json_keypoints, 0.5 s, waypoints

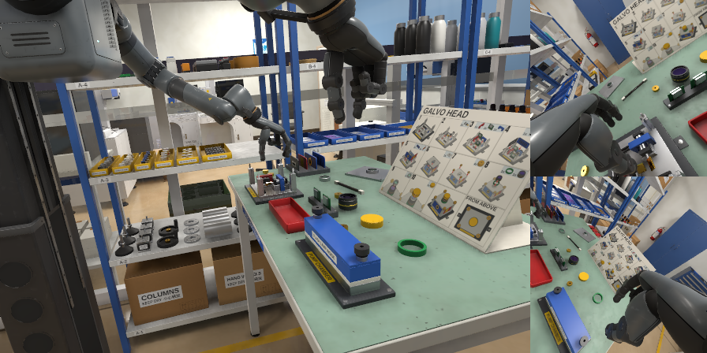R 536 -299 321, -1 -1 -100, 90 43 -1, 23, tips 17 19 124, 26 73 125, 6 44 75, -13 40 67. L 528 267 140, 0 -2 -100, -99 -14 0, 66, tips 17 -3 124, 27 -87 125, 6 -85 125, -13 -40 67. Base. Camera 302 -794 377, 17 95 -28, 98 -20 -8
{"right": {"points": [537.6, -298.2, 441.2, 517.1, -308.0, 321.5, 555.8, -289.6, 321.0], "thumb": [16.6, 19.0, 123.8], "index": [25.9, 73.1, 125.0], "middle": [5.6, 43.6, 75.0], "ring": [-13.1, 40.3, 66.7]}, "left": {"points": [527.9, 269.0, 260.2, 485.3, 261.2, 140.2, 570.7, 273.0, 140.1], "thumb": [16.8, -3.1, 124.5], "index": [27.2, -86.7, 124.9], "middle": [5.6, -85.0, 124.6], "ring": [-13.1, -40.2, 67.2]}, "base": [0.0, 0.0, 0.000]}

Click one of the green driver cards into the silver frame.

{"right": {"points": [538.3, -298.4, 440.9, 517.8, -308.1, 321.2, 556.3, -289.8, 320.7], "thumb": [16.6, 18.9, 123.7], "index": [26.1, 72.9, 125.0], "middle": [5.6, 43.3, 74.3], "ring": [-13.2, 40.3, 66.8]}, "left": {"points": [582.1, 166.7, 241.7, 554.2, 162.9, 121.9, 608.8, 167.2, 121.6], "thumb": [16.9, -19.9, 123.7], "index": [25.2, -70.3, 125.0], "middle": [5.6, -68.9, 124.6], "ring": [-13.1, -40.2, 67.5]}}
